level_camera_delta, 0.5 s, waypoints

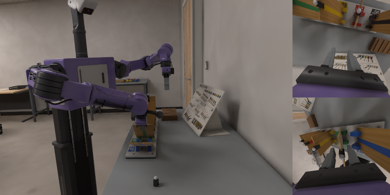R -30 321 960, 5 69 73, -5 73 -68, 38. L 114 174 1196, 0 100 0, 8 0 100, 38. Base. Camera 472, -1 19 98, 100 5 0

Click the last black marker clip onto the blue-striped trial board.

R498472467499500501500 L500500500 B500500500
